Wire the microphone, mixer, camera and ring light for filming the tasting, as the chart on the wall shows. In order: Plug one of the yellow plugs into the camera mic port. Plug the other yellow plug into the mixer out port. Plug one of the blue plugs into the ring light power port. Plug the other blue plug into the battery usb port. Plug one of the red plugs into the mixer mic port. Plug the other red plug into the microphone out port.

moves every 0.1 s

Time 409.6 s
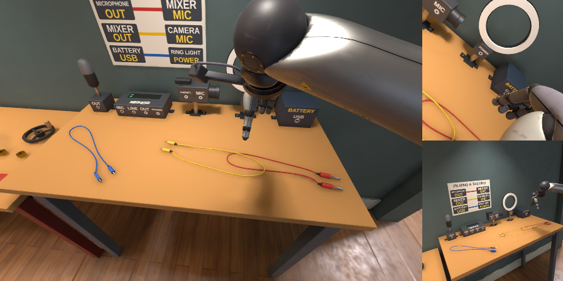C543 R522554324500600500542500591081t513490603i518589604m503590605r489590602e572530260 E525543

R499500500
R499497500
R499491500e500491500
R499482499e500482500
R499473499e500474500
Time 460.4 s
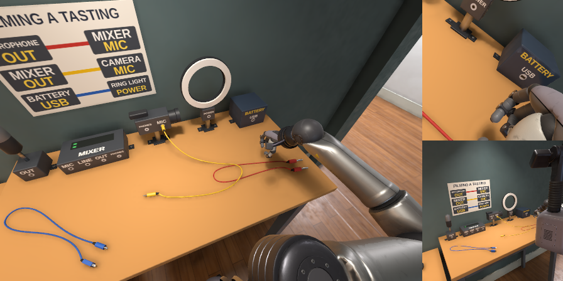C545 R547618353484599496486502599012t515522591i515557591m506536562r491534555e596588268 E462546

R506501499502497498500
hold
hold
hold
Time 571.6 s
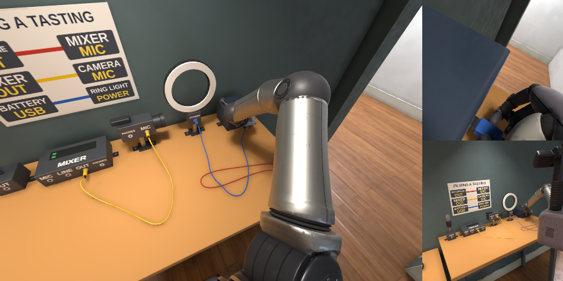C545 R535629401486591539594500534006t515525591i515550592m506538553r491537547e541542321 E460546

R495499507
R496499507501495500500
R497499508501490500500
R496499507500495500500
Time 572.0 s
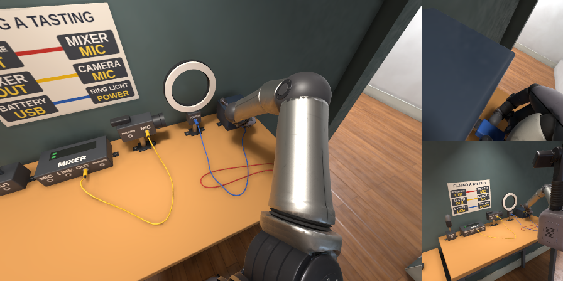C545 R535629402484591538592500539006t513525591i515550592m506538553r491537547e541543321 E460546

R494499507500503500500
R494499507500501500500
R495500508500494500500
R496500506500494500500
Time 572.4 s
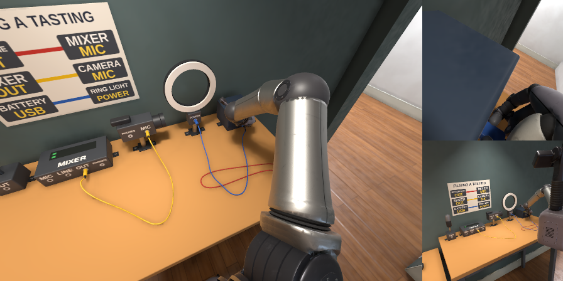C545 R535629403484591538592500540006t512525591i515550592m506538553r491537547e541543321 E460546

R496499505500499500500
R495500505500502500500t507521489
hold
hold
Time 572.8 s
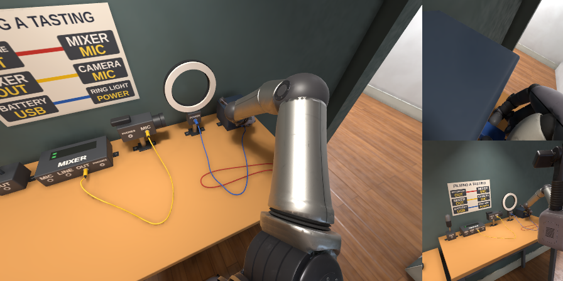C545 R534629403484591538592500539006t513525591i515550592m506538553r491537547e541544322 E460546

hold
R496500502
R497500500
R498500498500500500500
R499500496
